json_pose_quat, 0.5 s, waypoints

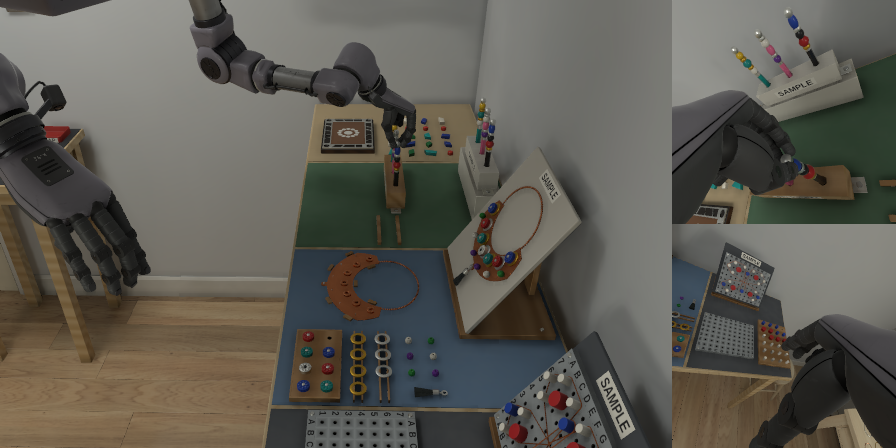R 430 -399 373, 0 0 -100, 100 0 0, 96, tips 15 -12 123, 26 105 124, 5 106 125, -16 106 122, -40 102 103. L 430 429 160, -1 0 -100, -60 -80 0, 5, tips 15 -38 124, 21 -59 125, 5 -57 124, -12 -42 57, -27 -39 53. Base. Camera 942 -742 777, -42 72 -55, 87 49 -1
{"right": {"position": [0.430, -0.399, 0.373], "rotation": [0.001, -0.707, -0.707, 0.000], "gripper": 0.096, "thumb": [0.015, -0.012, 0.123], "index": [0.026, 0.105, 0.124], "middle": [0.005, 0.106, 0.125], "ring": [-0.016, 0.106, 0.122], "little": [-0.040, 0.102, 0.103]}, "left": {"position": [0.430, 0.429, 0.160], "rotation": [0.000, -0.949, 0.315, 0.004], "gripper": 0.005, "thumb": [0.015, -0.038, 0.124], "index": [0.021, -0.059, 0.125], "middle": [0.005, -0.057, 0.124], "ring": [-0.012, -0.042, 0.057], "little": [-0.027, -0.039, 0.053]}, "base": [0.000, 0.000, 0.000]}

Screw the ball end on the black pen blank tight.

{"right": {"rotation": [0.000, -0.707, -0.707, 0.000]}, "left": {"rotation": [-0.003, -0.673, 0.740, -0.001], "gripper": 0.000, "thumb": [0.016, -0.050, 0.120], "index": [0.021, -0.052, 0.123], "middle": [0.005, -0.051, 0.122], "little": [-0.027, -0.040, 0.051]}}
